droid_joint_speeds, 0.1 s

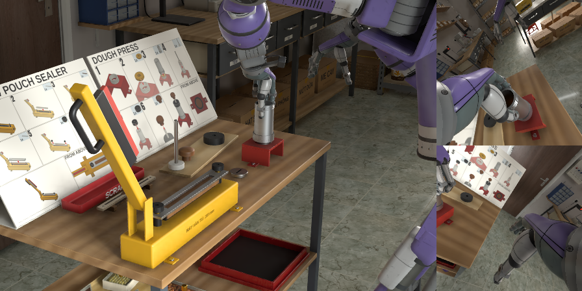R joints 17 16 -3 142 12 -104 15, 372 -196 173, 0 0 -100, 100 0 0, 96, tips 15 -12 123, 21 106 124, 4 106 125, -13 107 122. L joints 123 36 -140 109 112 -13 -25, 423 69 137, -1 0 -100, -28 96 1, 42, tips 15 -18 124, 24 -75 125, 6 -75 125, -10 -43 56. Torso joints 497. Base. Camera -505 1616 737, 53 -77 -36, -82 -57 1

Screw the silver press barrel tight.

[0.01, 0.00, -0.02, 0.00, -0.02, -0.01, 0.00, 0.00, 0.000, 0.000, 0.000, 0.000, 0.000, 0.000, 0.000, 0.000, 0.000, 0.000, 0.000, 0.000, -0.33, 0.22, 0.49, -0.14, 0.20, -0.49, -0.67, 0.71, -0.003, 0.025, 0.010, 0.000, 0.000, 0.000, -0.001, -0.017, 0.004, 0.000, 0.000, 0.000, 0.000, 0.000, 0.000, 0.00]
